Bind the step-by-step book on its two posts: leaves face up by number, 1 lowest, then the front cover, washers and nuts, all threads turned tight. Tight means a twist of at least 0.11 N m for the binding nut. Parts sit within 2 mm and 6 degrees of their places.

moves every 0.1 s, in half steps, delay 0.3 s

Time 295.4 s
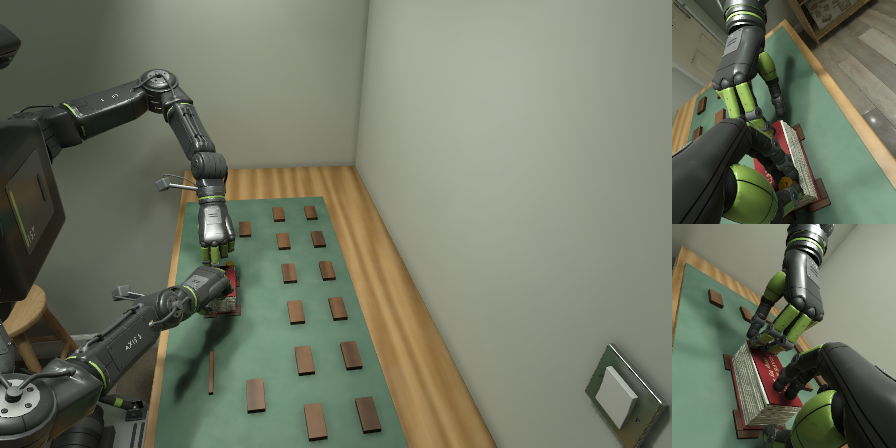C533 R445679445516589544529453584034t515522624i524571625m506571625r490540566l479539559e413630332 L436677472499600500473499596005t519463623i523445624m507441625r490457556l478458551e393604554

Rm501498500 L502498502502532498500t492477490i499508497m499512494
L502498500502530498500
L502498500500524500500t492478490e512510489
L502498500500514500500t491478490i499506497m499511494
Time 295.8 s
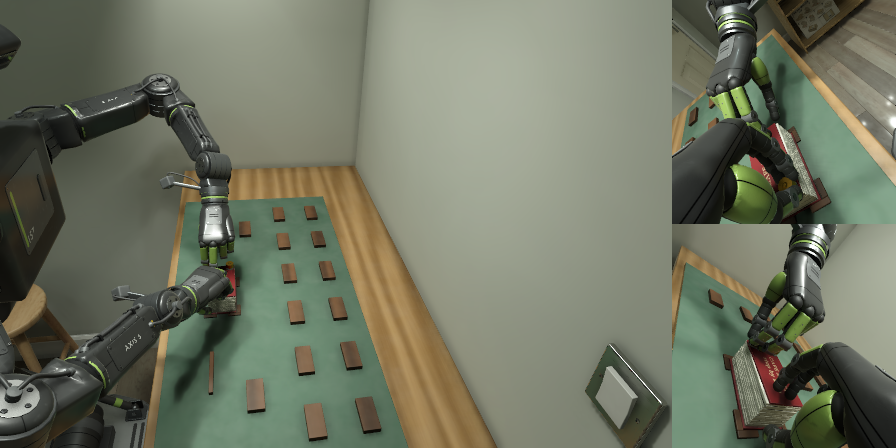C533 R445679445516589544529453584034t515522624i524571625m506571625r490540566l479539559e413630332 L436677472498600500488500599006t518464623i523445624m507441625r490457556l478458551e394609553

hold
L502498500
Lt492477490i498506498m500513494
Lt493475489i498507498m500514493
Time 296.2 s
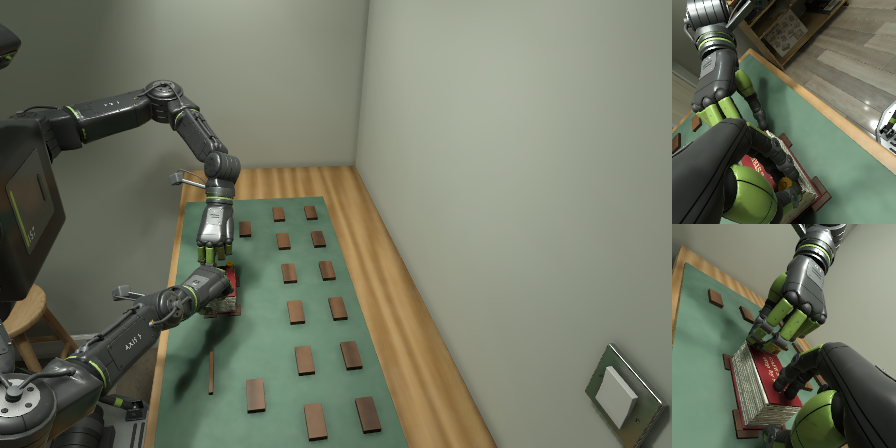C533 R445679445516589544529454584034t515522624i524571625m507571625r490540566l479539559e413630333 L436677472498600500502500600005t517464623i523446623m505441624r490457556l478458551e395610552

Lt493475488
Rm499499501 Li499507497
Lt492476489
Lt492477489i499506497m501514493
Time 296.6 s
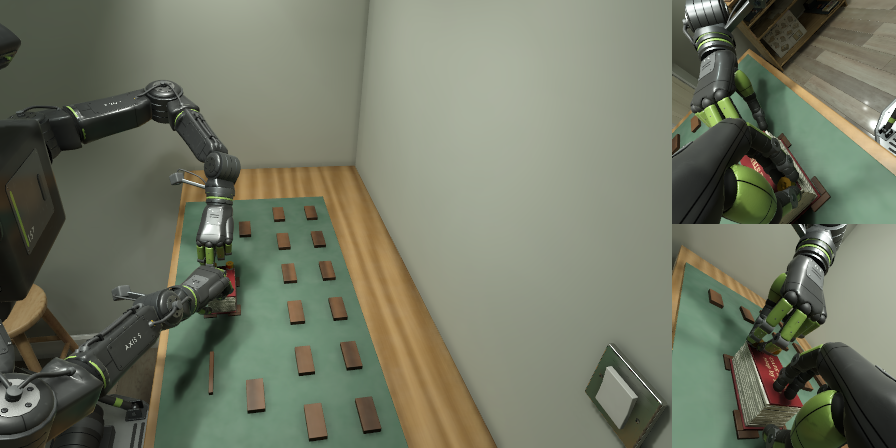C533 R445679445516589544529454584034t515522624i524571625m507571625r490540566l479539559e413630333 L436677472498600500502500600005t517463623i523446624m505441624r490457556l478458551e395610552

L504498499500504498500t491478490i499505498
L504498499500514498500
L504498499500522500500
L504498499500530500500t491479490i499504498m500513494
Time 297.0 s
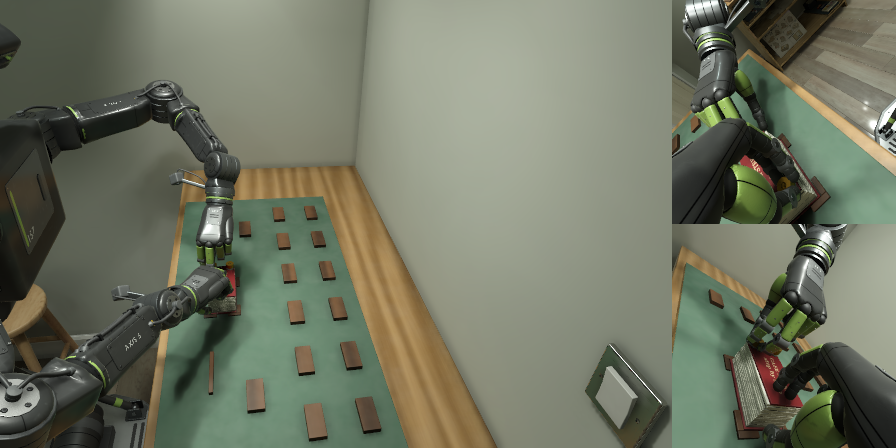C533 R445679445516589544529454584034t515522624i524571625m506571625r490540566l479539559e413630333 L436677472499600500503500600005t516463623i523447623m505441624r490457556l478458551e395611552

L504498499502532498500t490479490
L503500497502528498500
L503498497500518498500e513500485
L503498497500508500500
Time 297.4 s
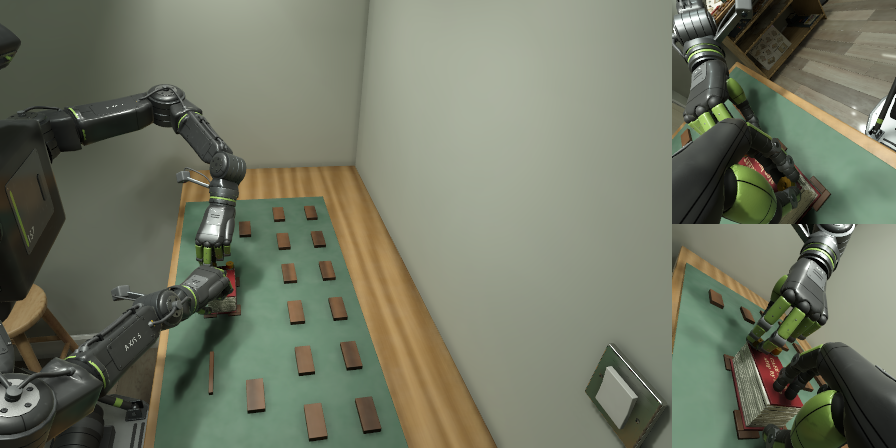C533 R445679445516589544529454584034t515522624i524571625m506571625r490540566l479539559e413630332 L436677472498600500520500598005t516464623i523446624m505440624r490457556l478458551e398614549

Rm501499501 Lt491477489i499505498m500514493
hold
hold
L502498498502510498500
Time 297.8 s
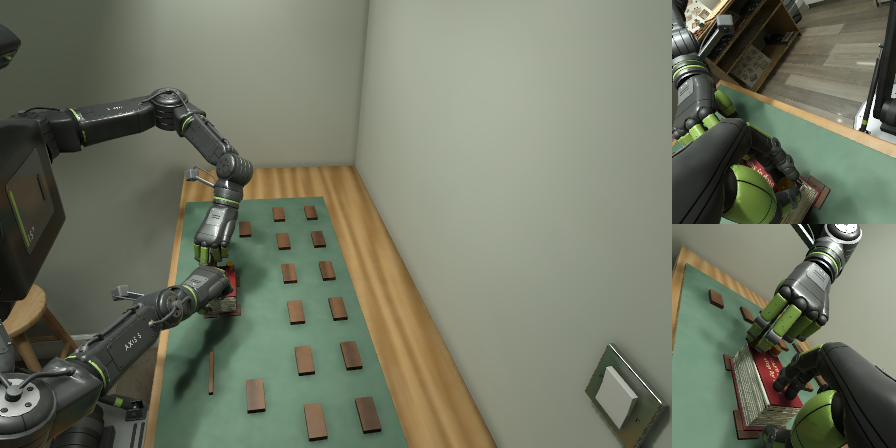C533 R445679445516589544529454584034t515522624i524571625m506571625r490540566l479539559e413630332 L436677472498600500531500595005t516464623i523446623m506440625r490457556l478458551e399614548

L502498498502520498500
L503498497500528500500
L503498497500532500500
L501498496500530498500
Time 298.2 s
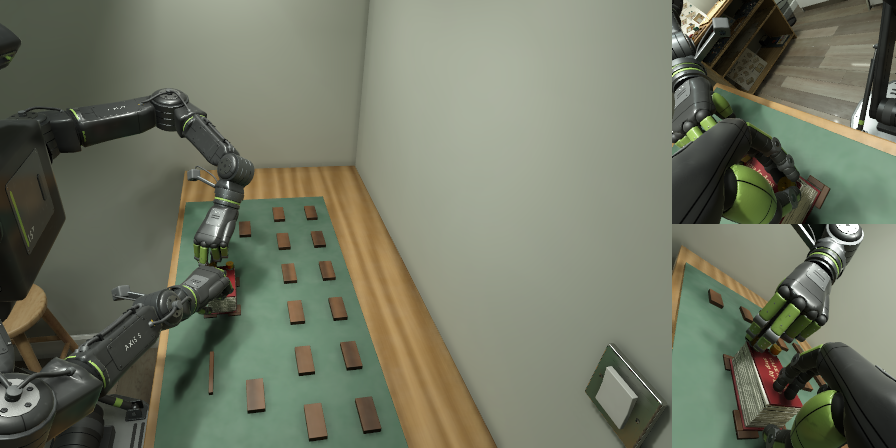C533 R445679445516589544529454584034t515522624i524571625m507571625r490540566l479539559e413630332 L436677472499600501538500593005t516464623i524447623m506440625r490457556l478458551e400614547

L501498496502524498500
Rm499500500
hold
L501498496500502500500
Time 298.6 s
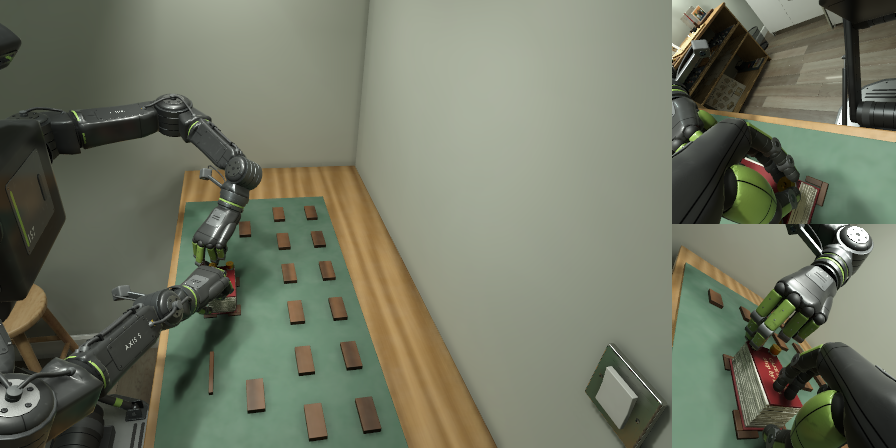C533 R445679445516589544529453584033t515522624i524571625m507570625r490540566l479539559e413630332 L436677472499600500556500583005t516464623i524447623m506440625r490457556l478458551e403616543

hold
Rm500500501 Lt491477489i499503499m499515492
L501498496502502498500
L501498496502510498500e506496490
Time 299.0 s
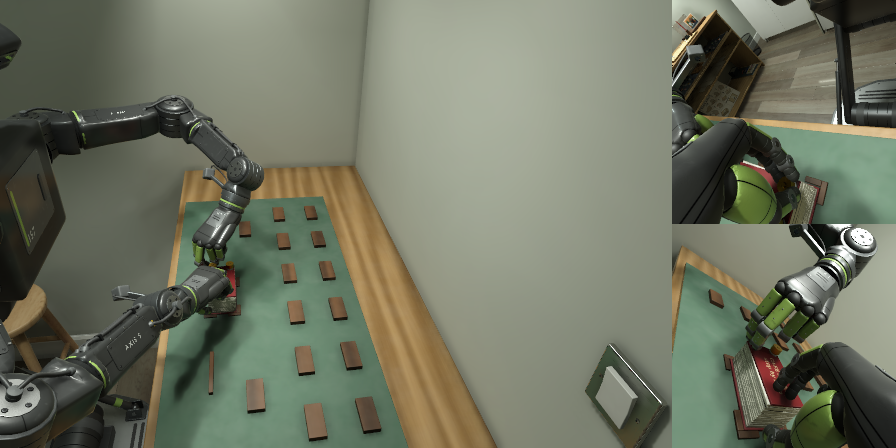C533 R445679445516589544529454584034t515522624i524571625m506571625r490540566l479539559e413630332 L437677472498600500557501582005t516464623i524447623m506440625r490457556l478458551e404616542

L501498496500518498500
Rm501500502 L501498496500528500500
L501498496502534500500t490477489i499505498m500516492
L501498496502530500500e518498471
L499500496500524498500
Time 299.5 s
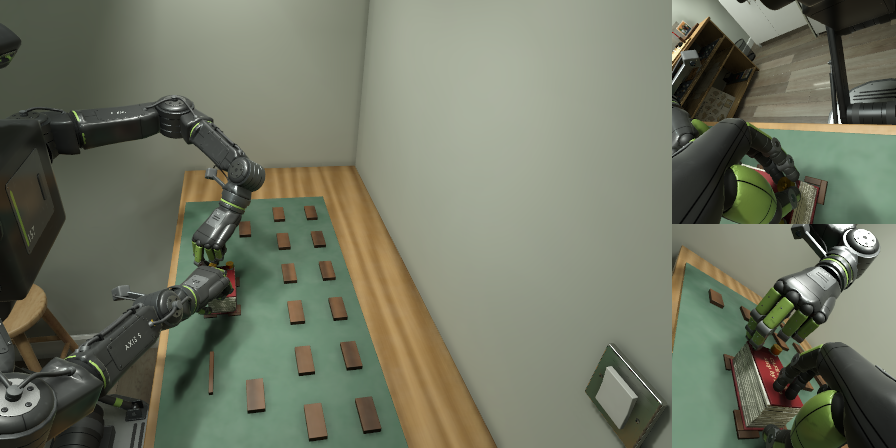C533 R445679445516589544529454584034t515522624i524571625m506571625r490540566l479539559e413630333 L437677472499600500565501576005t516464623i524446624m505440624r490457556l478458551e406616539

L501498496500514498500
Li499500500
Rm500501501 Li500498501
L503500493
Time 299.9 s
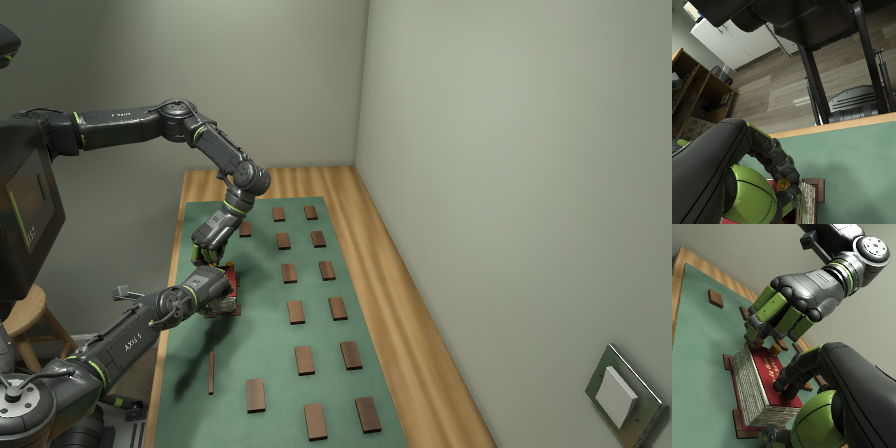C533 R445679445516589544529454584034t515522624i524571625m507570625r490540566l479539559e413630332 L436677473499600500578501562003t517463623i523450622m507440624r490457556l478458551e408616536

Lt495485494m499512494
Lt497495498i500501499m500505498
Lt500501500i500500499m500499500
Rm500501501 Lt499503500i500497500m500497500
Lt498504500i500496500m500496500
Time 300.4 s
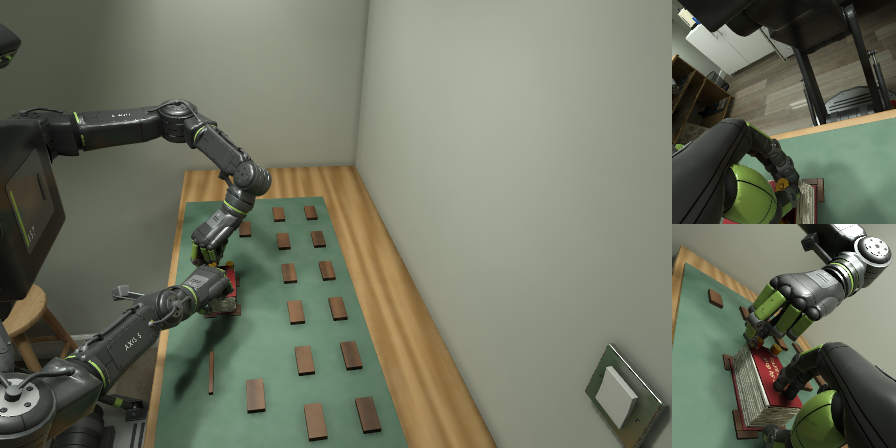C533 R445679445516589544529454584034t515522624i524571625m506570625r490540566l479539559e413630332 L436677473499600500579501561004t517463623i523448623m507440625r490457556l478458551e408616536

Lm500497500
Rm500501502 Li500498500
Lt499501500i499500500m500501500
Lm500501500
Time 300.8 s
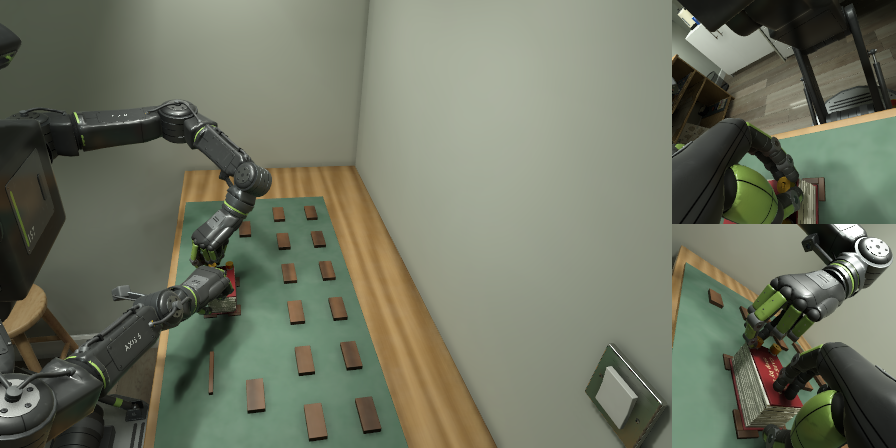C533 R445679445516589544529454584034t515522624i524571625m506571625r490540566l479539559e413630332 L437677472499600500579501561012t518467623i523445623m507436625r490457556l478458551e408617535

hold
L498496502t499499500
L498478502t499499499i500502499
L500462502500498500500t499498499
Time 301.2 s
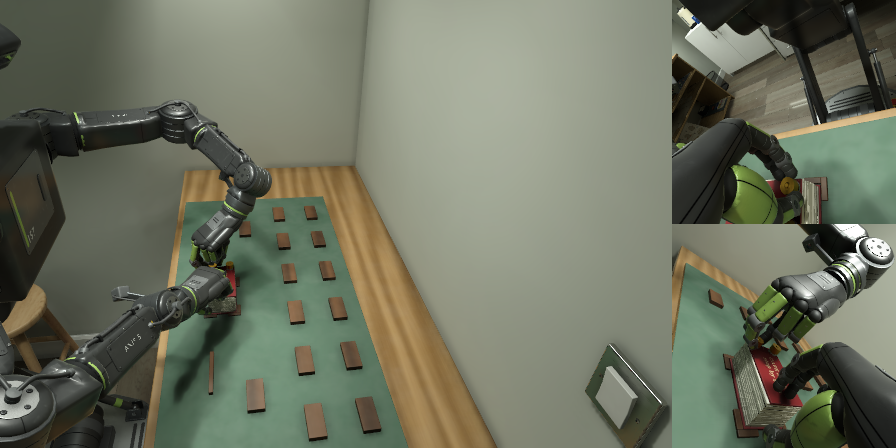C533 R445679444516588544529453584034t515522624i524571625m506572626r490540566l479539559e413630332 L437677472499600500579500561015t517469623i523443623m507436625r490457556l478458551e408616535

Rm499500500 L502466502500490500500t500499500i500500499e497478505
L502478502500478500500t500502501i501495502m500499500r500501502l500500503
Rm500499500 L503488503500458500500t500503501i501493502r500502506l500501504
L503494503500438500500t499503501i501493502r500502504
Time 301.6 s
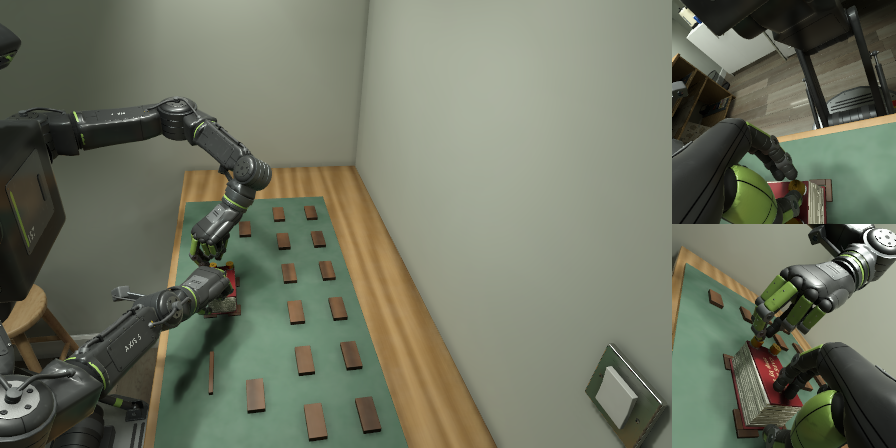C533 R445679444516588544529453584034t515522624i524571625m506572626r490540566l479539559e413630332 L437671472499600501577500564013t516468623i523444622m507436625r490457556l478458551e408613536

L501498504500426500500r500502506l501503504e461486554
L501498504500422500500i500497501r500501505l501502503
Rm500499501 L502498502500422500500l501501503
Rm500498501 L504498501500422498500e465466534
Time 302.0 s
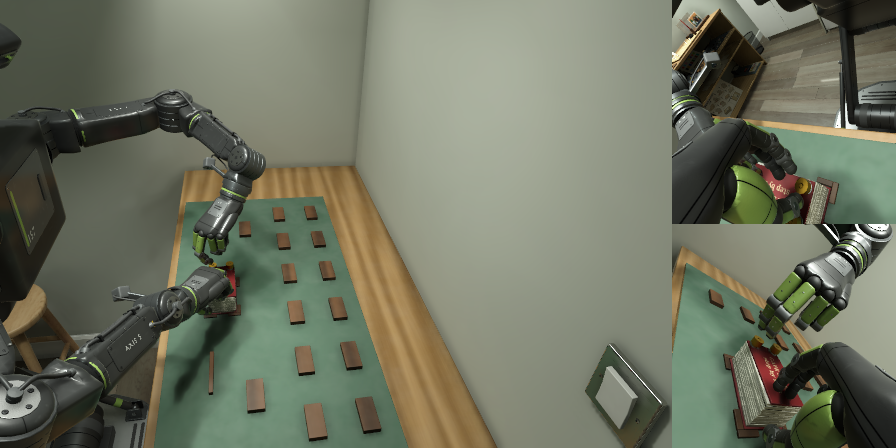C533 R445679445516588544529453584034t515522624i524571625m506572625r490540566l479539559e413630332 L438670472499600501543500590020t515471624i524436625m507435625r490459561l478460556e402611545

L505500503500420498500r500500501l500500502
L505498503500422500500
L502498500498434500500e483432496
L504498499498442498500
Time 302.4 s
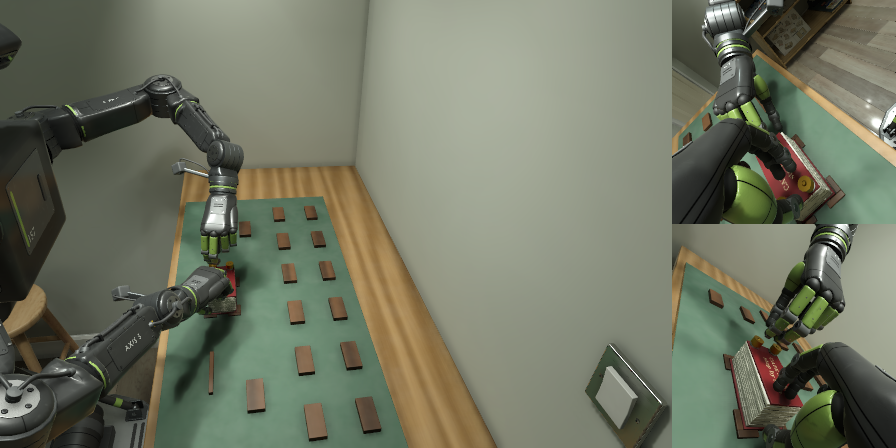C533 R445679445516589544529454584034t515522624i524571625m506571626r490540566l479539559e413629332 L439670472499600501485499599021t515471624i524435625m507435625r490460565l479461559e394604553

L502498502500448500500
L500498502500450502500e500466484
L502500500500450502500e505514503
Rm500498500 L504500501500448500500e507540513
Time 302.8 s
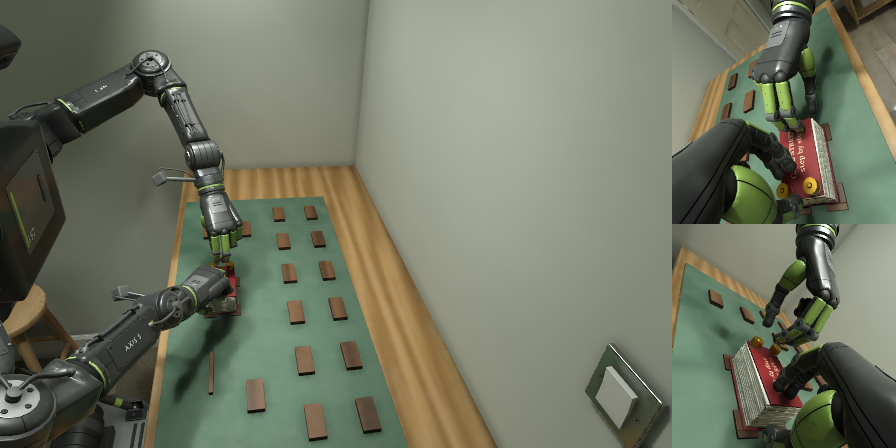C533 R445679445516588544529453584034t515522624i524571625m506571626r490540566l479539559e413630332 L440670473499600501443499582021t515471624i524435625m507435625r490460566l478461560e391589550

L505498503500440498500e510546510
Rm500498500 L505498503500428498500
L506498501500422498500
L506498501500420500500
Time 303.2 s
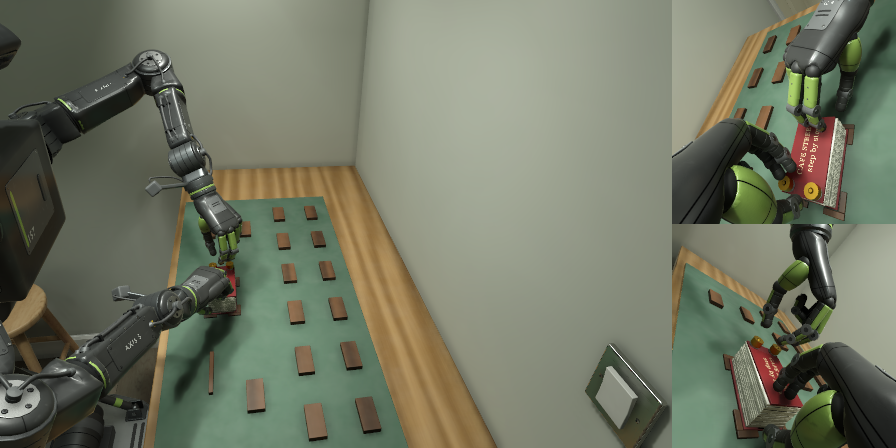C533 R445679445516588544529453584034t515522624i524571625m506571625r490540566l479539559e413630332 L441671473499600501415498552021t515471624i524435625m507435625r490460566l478461560e392595551

L504498501500420500500e544496441
L504498501500422500500
L504498501500422500500
L504500501502420500500e542504429
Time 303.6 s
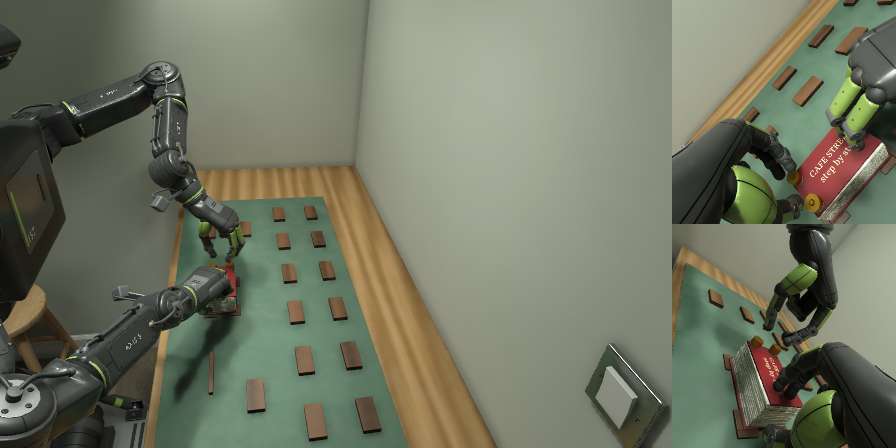C533 R445679445516589544529453584034t515522624i524571625m506571625r490540566l479539559e413630333 L443670473499600500400499495021t515471624i524435625m507435625r490460566l478461560e400597543

L504500501502420500500e535492427
L505500503500422500500
L505500503500420500500e524508443
L505500503500422502500
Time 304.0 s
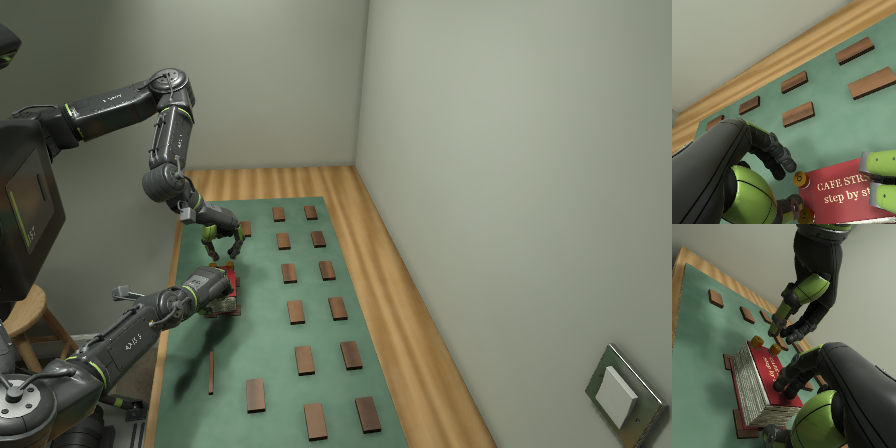C533 R445679445516589544529453584034t515522624i524571625m506571625r490540566l479539559e413630333 L444670473500600500420500439021t515471624i524435625m507435625r490460566l478461560e409597528

L504498501500428500500
Rm500497500 L502500502500434500500e512510462
L503500503500444500500e508492461
L503498503500456500500e503484469
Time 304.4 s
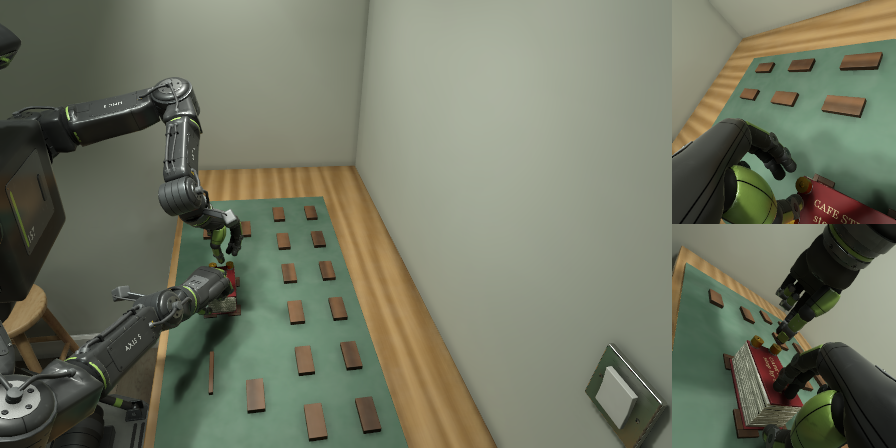C533 R445679444516589544529453584034t515522624i524571625m506572625r490540566l479539559e413630333 L446670473500600500467500405021t515471624i524435625m507435625r490460566l478461560e414600517

L500508502500472500500e502486473
L498522500e503498479
L498526502
Rm499496500 L498522502
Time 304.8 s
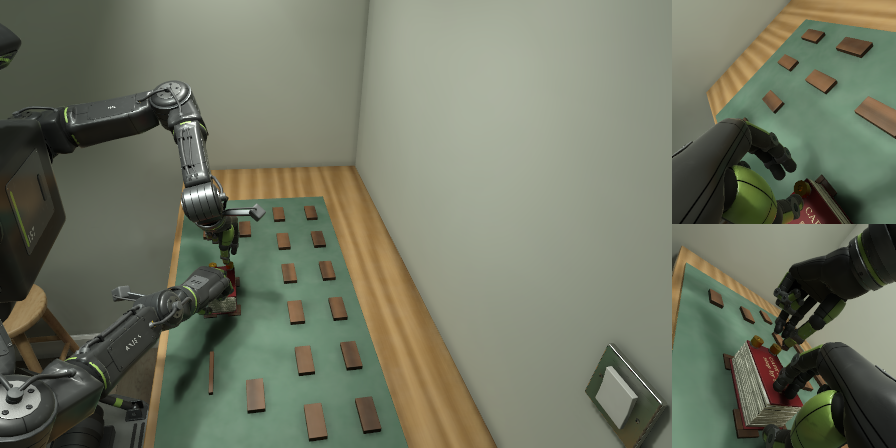C533 R445679444516589544529453584034t515522624i524571625m506572625r490540566l479539559e413630333 L446672474500600501501501400021t515471624i524435625m507435625r490460566l478461560e415598510

L498512502
hold
hold
L500498500t500498500i500502500m499502500
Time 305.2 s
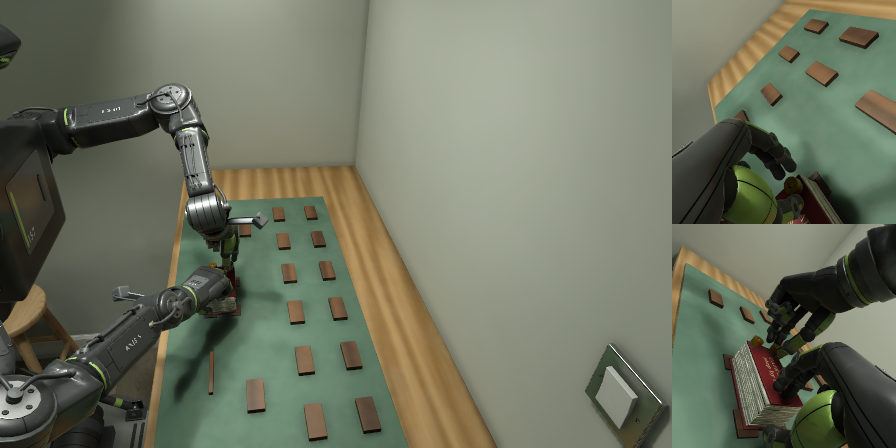C533 R445679445516588544529453584034t515522624i524571625m506571625r490540566l479539559e413630333 L447676474500600501502501400021t515471624i524435625m507435625r490460566l478461560e415600509

L502498500t500496500i500505500m499504500
Rm500496499 Lt500496500
Lt500496500i500505500m500504500
Lt500496500i500505500m500504500
Rm500496500 L498498502500502500500t500501500m500504500
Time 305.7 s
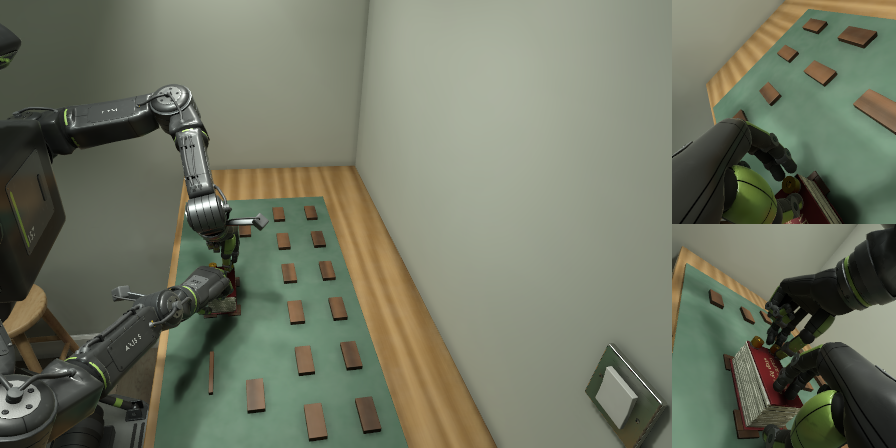C533 R445679445516588544529453584034t515522624i524571625m506571625r490540566l479539559e413630333 L447676473500600501502501400016t515469624i524438625m506438625r490460566l478461560e415600509

L498500500500512500500t501489497i499504498m500504498r500500499l500500499
L498502500500526500500t502477491i498509496m500508495r500500497l501500497
Rm501496500 L498500500500540500500t503470486i497513494m499512493
L498500502500548500500t503471487r500500497l501499497
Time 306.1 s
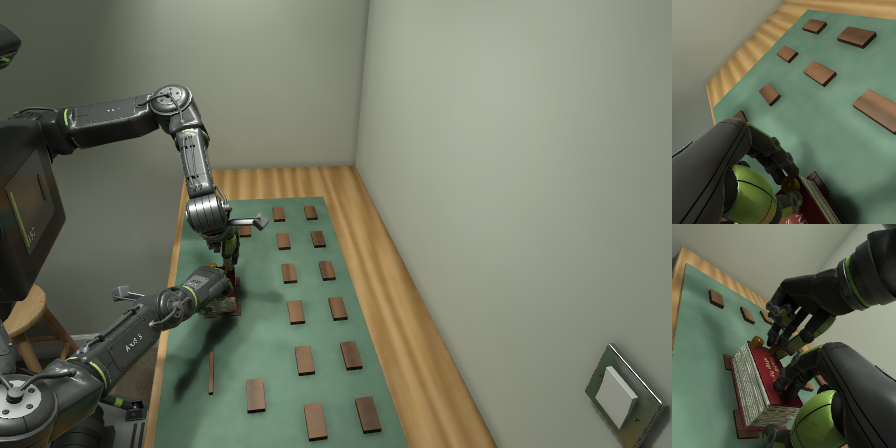C533 R445679445516588544529453584034t515522624i524571625m506571625r490540566l479539559e413630333 L447676473499600501498501400011t515468624i524442625m506441625r490460565l478461560e415599509

L499500504500556498500i497515494m499514494r500500497l501499497e489478525
L499498504500562498500m500513494
L499498504500566500500t503472487r500500497l500500498
Rm499495499 L499500504500566500500t502472487m501510495l500500498e487506552
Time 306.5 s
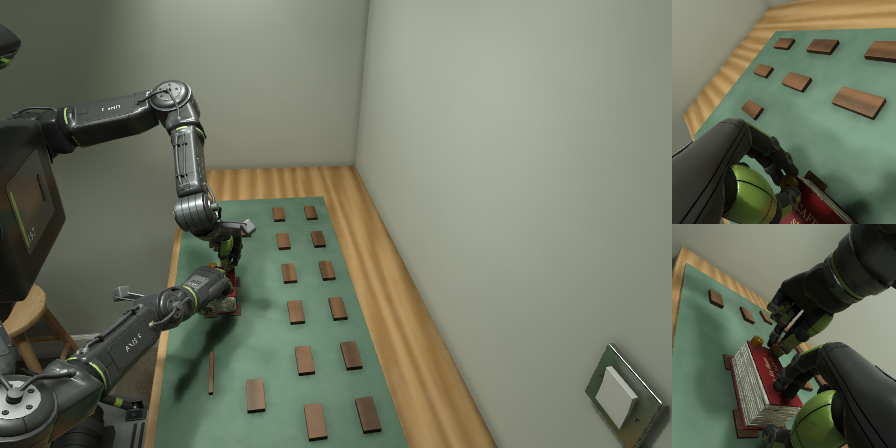C533 R445679444516588544529453584034t515522624i524571625m507571625r490540566l479539559e413630333 L447677473499600501468500405007t516464623i523442625m505442624r490460562l479461556e414596513

L498500502500566500500t502473488r500499497l500500498
L499498504498566500500
L500498502500566500500t501474489i498514495m500510496r499499498l500499499
L500500502500564500500
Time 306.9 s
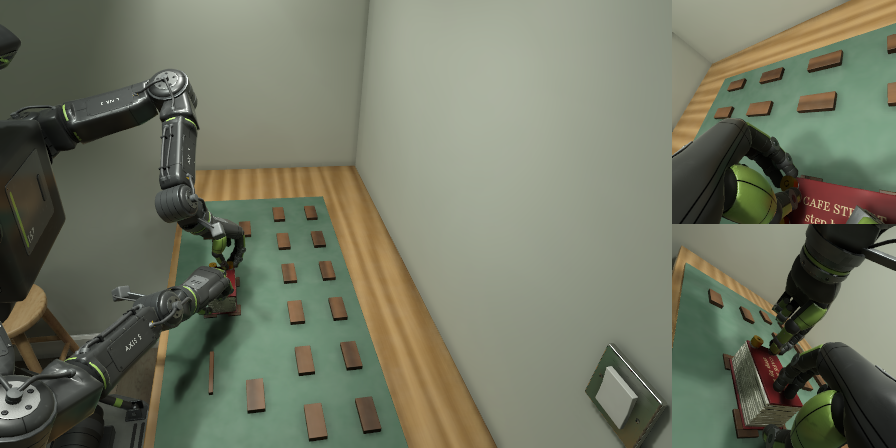C533 R445679444516588544529453584034t515522624i524571625m507571625r490540566l479539559e413630333 L447677473500600501427500432007t516465624i523442625m505443624r491460559l479460553e410595524

L500500502500566500500t501476490i498513495m500509496r499499499l500499499e469494556
L501500504498566500500t501477491i498512495l500499499
L500500502498566500500t502478492i498510496m500508496r500498499
L500500502500564498500t501479492e470494539
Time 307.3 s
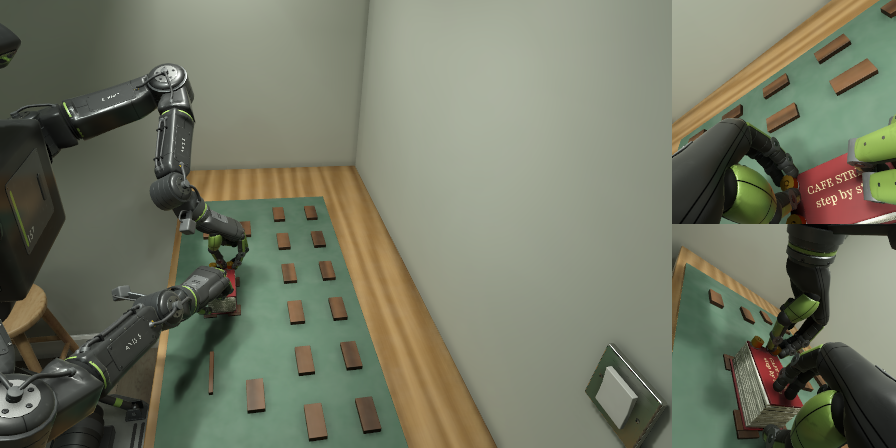C533 R445679445516588544529453584034t515522624i524571625m506571625r490540566l479539559e413630333 L447677473499600501403499476007t515465624i523443625m506442624r490459557l479459552e405594535

L500500502500566498500t502480492i498509496m500507496
L500500502500566500500m500507497
Rm500496500 L500500502498564502500t502479492e482494520
L500500502498562502500t502475489i498512495m500510495
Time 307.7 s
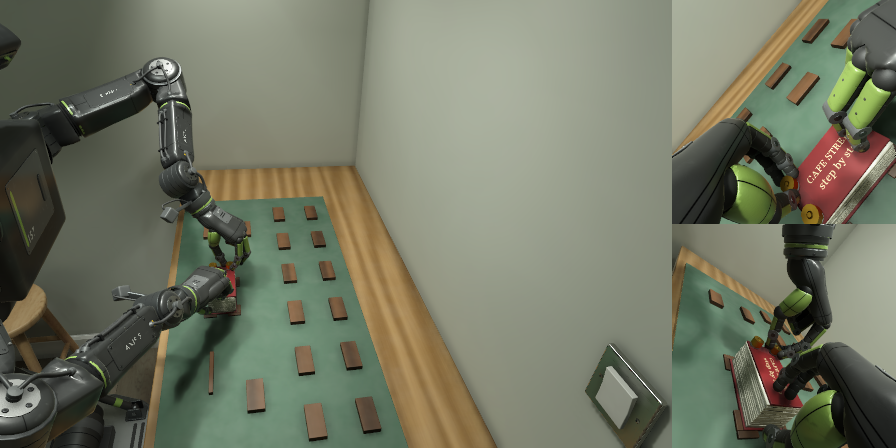C533 R445679445516589544529453584034t515522624i524571625m506571625r490540566l479539559e413630333 L446677473500600501403499526008t514465624i523443625m506442624r490457556l478458551e398593544

L500500502498554500500t502474489i498513495m500511495e496488499
L502500500500548498500e498516511
Rm500497500 L502500500500544498500e498554527
L500500500500550500500m499510495e499580531
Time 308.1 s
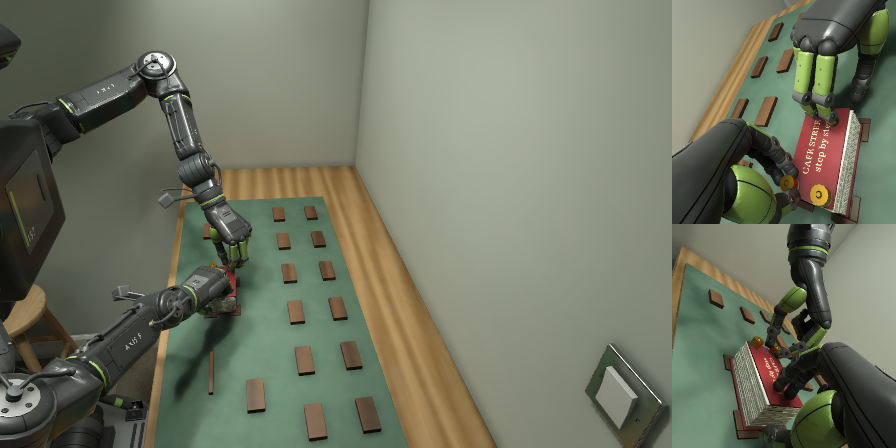C533 R445679445516589544529454584034t515522624i524571625m506570625r490540566l479539559e413630333 L446677473498600501426498567007t515465624i524442625m506442624r490457556l478458551e395590546

L500500500500560500500t502475490i497511496m499509496
L500500500498564500500t502476490
L500500500498566500500t502477490m500508496
L500500498500568502500t500478491
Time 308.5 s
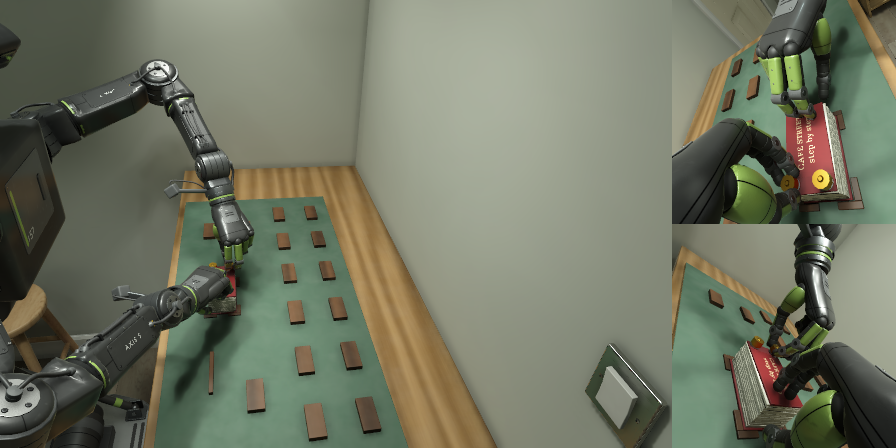C533 R445679445516589544529453584034t515522624i524571625m506570625r490540566l479539559e413630333 L446677473499600501456499590007t515465624i524443625m506443624r490457556l478458551e395604551

L498500498500568502500m500507497e530528467
L498500498500564500500
L498500498500558500500
L498500498500548502500t496479491i497514494
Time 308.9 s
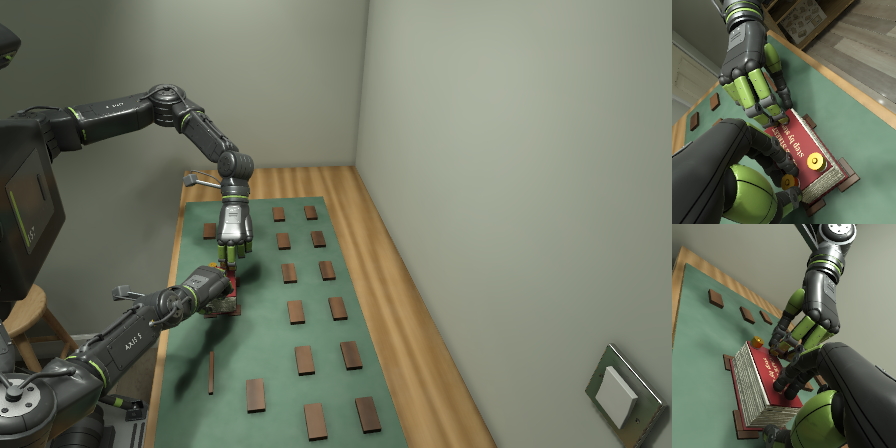C533 R445679445516589544529454584034t515522624i524571625m507570625r490540566l479539559e413630333 L447677474499600500511500599007t518464624i524441626m505443624r490457556l478458551e400614547

L498500498500538502500
Rm499498500 L498498498500524500500
Lt495476490m501509496
Rm499498501
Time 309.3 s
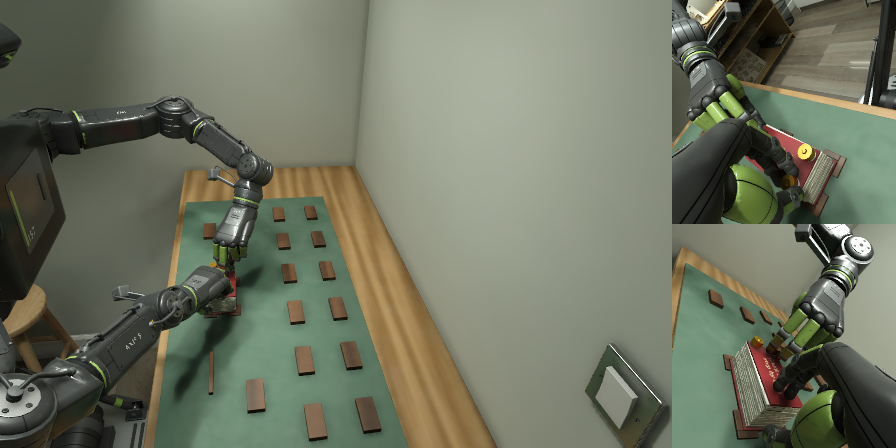C533 R445679445516589544529453584034t515522624i524571625m506570625r490540566l479539559e413630333 L447677474499600500542500591007t519464624i524443625m505443624r490457556l478458551e405617540

hold
Rm500498501 Lt497479492i498511496
Lt497490497i499505498m500504498
Lt500501500i500499500m499500500
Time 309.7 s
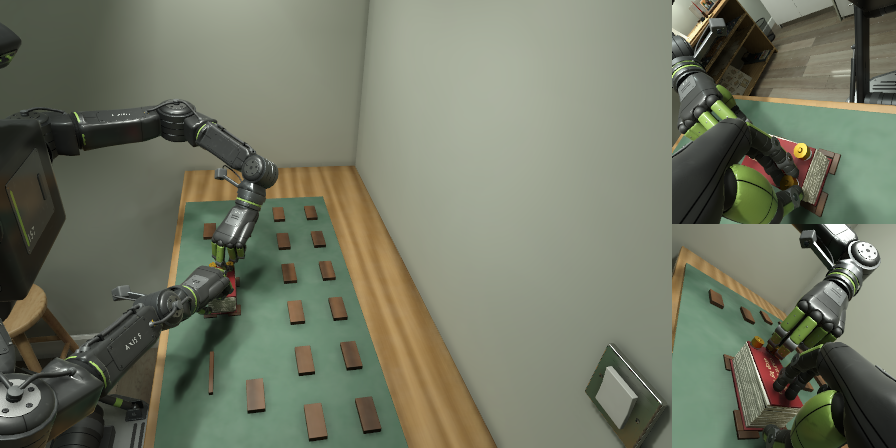C533 R445679445516589544529453584034t515522624i524571625m506571625r490540566l479539559e413629333 L447677474499600500549500587007t519464624i524443625m506442625r490457556l478458551e406618539

Lt500502500i500497500m500498500
Lt500504500i500495500m500496500
Rm500498500 Lm500496500
Lt499503500i500497500m500497500
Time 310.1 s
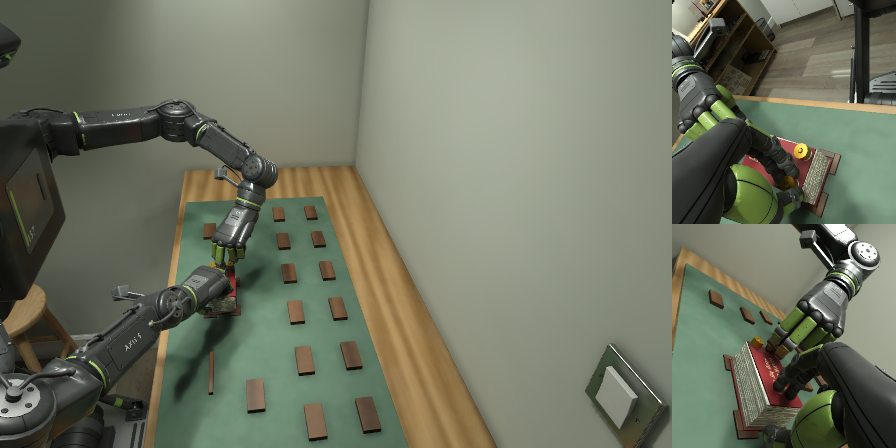C533 R445679445516588544529453584034t515522624i524571625m506571626r490540566l479539559e413629332 L447677473499600500549500587010t520466624i524442625m506441625r490457556l478458551e406617539

Lt499501500m500498500
Rm500498500 Lt498501500i500498500m500498500r500501502l501502503
L498494500500486500500t497501500r500502506l501502506e496490509
L498488500500466500500r500501504l500501504
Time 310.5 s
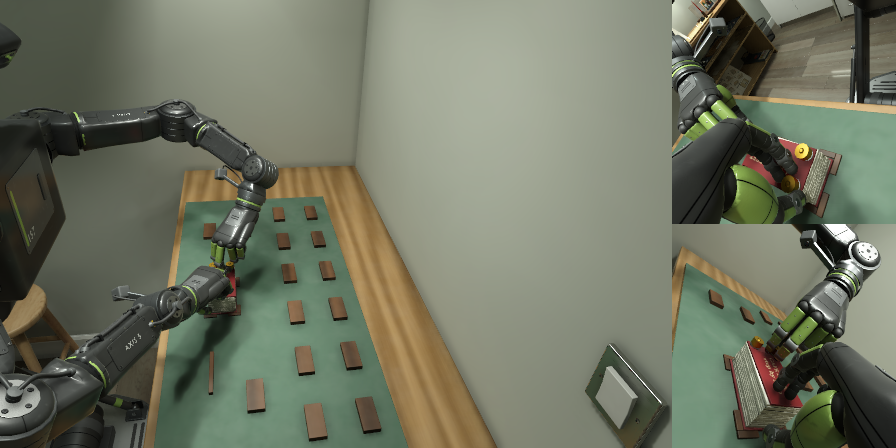C533 R445679445516588544529453584034t515522624i524571625m506571625r490540566l479539559e413629332 L447677473499600500549500587018t519470624i524437625m506436625r490457556l478459551e406618539

L498488502500442500500t498501500i499499500r500503504l500501502
Rm500498500 L498496502500426500500r500502503l500500502e462476549
L498498502500420500500r500501503
L498498500500422500500r500500502e471448527
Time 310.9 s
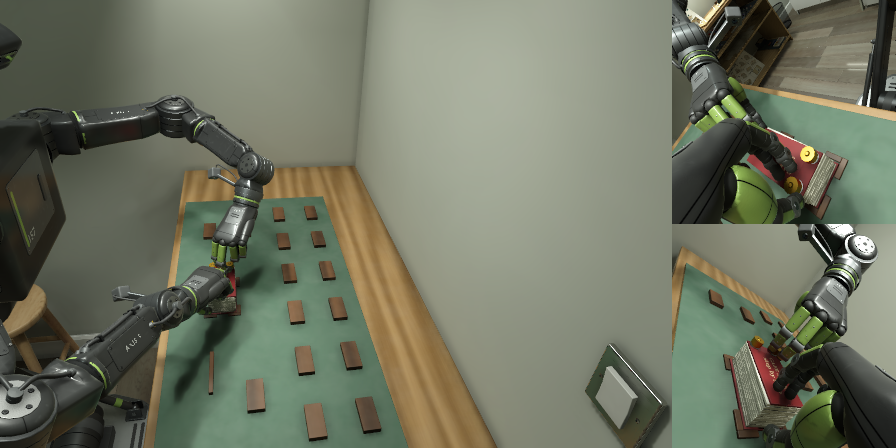C533 R445679444516588544529453584034t515522624i524571625m506571625r490540566l479539559e413630332 L447676473499600501526500597020t516471624i524436625m506435625r490459561l478460556e402615544

L498498500500424500500r500500502l500500502
L498496500500434498500r500500502e484426500
L498496498500446498500i500500501r500499501
L500498498500454500500r500499501l501500501
